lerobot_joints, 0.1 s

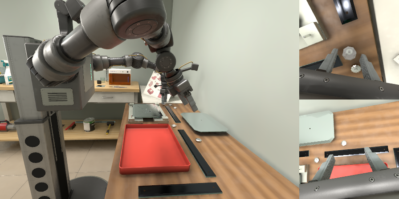R joints 120 45 -110 120 -71 -14 -17, 575 -296 201, 56 1 -83, 0 -100 -1, 72. L joints 100 18 -131 49 -65 32 86, 677 325 35, 0 0 -100, 63 78 0, 54. Torso joints 669. Base. Camera 293 -803 366, 21 94 -26, 98 -21 4
{"right_j1.pos": 120.4, "right_j2.pos": 45.4, "right_j3.pos": -110.3, "right_j4.pos": 120.3, "right_j5.pos": -71.0, "right_j6.pos": -13.6, "right_j7.pos": -16.7, "right_grip.pos": 66, "left_j1.pos": 99.7, "left_j2.pos": 17.6, "left_j3.pos": -131.1, "left_j4.pos": 49.0, "left_j5.pos": -65.2, "left_j6.pos": 31.6, "left_j7.pos": 86.3, "left_grip.pos": 49, "t1.pos": 668.8, "forward.pos": 0.0, "left.pos": 0.0, "turn_left.pos": 0.0}

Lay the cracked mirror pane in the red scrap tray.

{"right_j1.pos": 120.9, "right_j2.pos": 38.4, "right_j3.pos": -110.6, "right_j4.pos": 121.6, "right_j5.pos": -71.1, "right_j6.pos": -10.1, "right_j7.pos": -7.2, "right_grip.pos": 66, "left_j1.pos": 103.5, "left_j2.pos": 18.4, "left_j3.pos": -131.1, "left_j4.pos": 52.2, "left_j5.pos": -67.1, "left_j6.pos": 32.2, "left_j7.pos": 84.7, "left_grip.pos": 49, "t1.pos": 668.5, "forward.pos": 0.0, "left.pos": 0.0, "turn_left.pos": 0.0}
